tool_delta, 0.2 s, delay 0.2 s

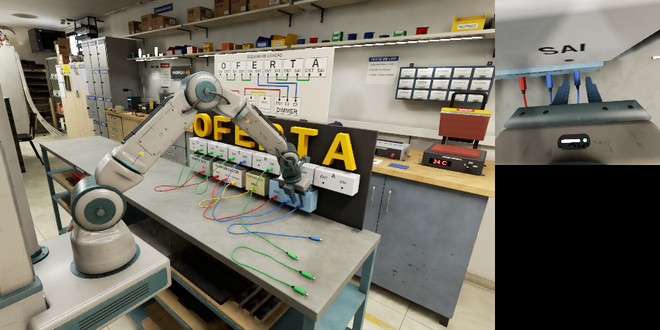R 202 435 950, 30 90 32, 74 0 -67, 30. Base. Camera 1363, 1 29 96, 100 -2 0

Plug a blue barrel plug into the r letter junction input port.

R488528438483499537500 B500500500
